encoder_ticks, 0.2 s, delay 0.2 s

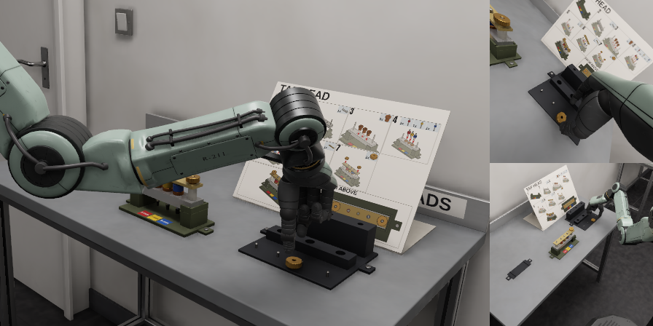R joints 43 32 76 33 -90 -59, 615 -333 68, 0 0 -100, 93 37 0, 30, tips 20 22 149, 19 90 150, 8 52 90, -13 48 80. Torso joints 676. Camera -70 -858 453, 69 66 -29, 71 -71 6
2535,2412,2917,2421,1020,1380,30,20,22,149,19,90,150,8,52,90,-13,48,80,676

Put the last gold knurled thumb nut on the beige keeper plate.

2536,2411,2910,2421,1029,1372,30,20,23,149,19,89,150,8,52,90,-13,48,80,676
